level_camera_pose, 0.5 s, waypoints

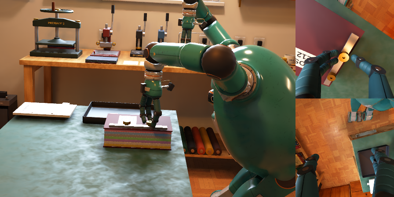R 190 257 1931, 0 100 0, -22 0 -98, 126, tips 0 -75 146, 12 74 147, -12 74 147. L 31 438 1391, -1 100 0, 43 0 -90, 31, tips 0 25 145, 12 -23 146, -12 -24 146. Base. Camera 538, 1 25 97, 100 -5 0
R547564733500600500478500402126t500500500i500500500m500500500 L508610598499600500543500410031t500500500i500500500m500500500 B500500500

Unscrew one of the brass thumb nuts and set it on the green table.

L507610598499600499441499419031t500501500m500499500
